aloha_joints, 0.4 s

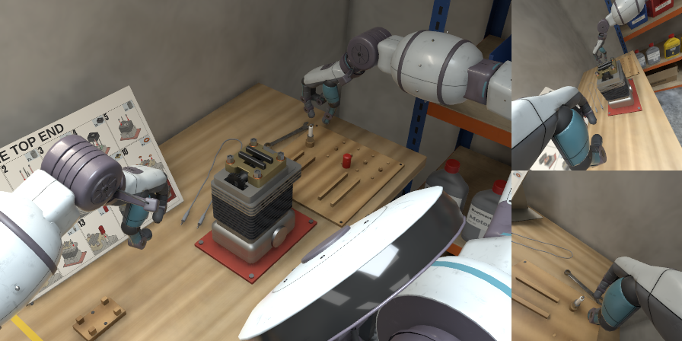R joints -7 103 36 83 103 -47 -5, 759 -671 912, 0 0 -100, 100 8 0, 12, tips 22 35 153, 23 81 155, 9 55 93. L joints 133 39 -76 119 90 -69 23, 617 -43 1047, 1 0 -100, -49 87 0, 12, tips 24 -35 134, 26 -81 136, 9 -54 93. Torso joints 290. Base. Camera -30 322 1786, 55 -53 -65, -70 -71 -1
[2.323, 0.681, -1.320, 2.075, 1.578, -1.210, 0.395, 0.10, 0.024, -0.035, 0.134, 0.026, -0.081, 0.136, 0.009, -0.054, 0.093, -0.116, 1.798, 0.629, 1.452, 1.802, -0.827, -0.085, 0.10, 0.022, 0.035, 0.153, 0.023, 0.081, 0.155, 0.009, 0.055, 0.093, 0.290, 0.000, 0.000, 0.000]

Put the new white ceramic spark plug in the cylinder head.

[2.323, 0.682, -1.320, 2.076, 1.579, -1.210, 0.394, 0.10, 0.024, -0.034, 0.134, 0.026, -0.081, 0.136, 0.009, -0.054, 0.093, -0.101, 1.798, 0.615, 1.509, 1.754, -0.817, -0.012, 0.10, 0.022, 0.035, 0.153, 0.023, 0.080, 0.155, 0.009, 0.055, 0.093, 0.290, 0.000, 0.000, 0.000]
